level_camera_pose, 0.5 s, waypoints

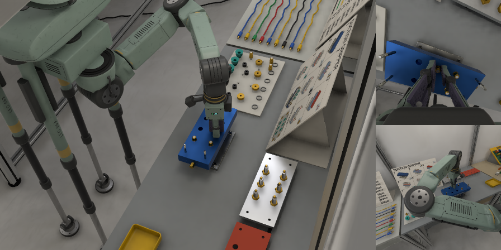R 4 1093 926, 0 100 0, -8 0 -100, 12. Base. Camera 2029, -6 75 66, 100 8 0
R501773481500600500492500400012 B500500500

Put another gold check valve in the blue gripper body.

R501771481500600500492500400020
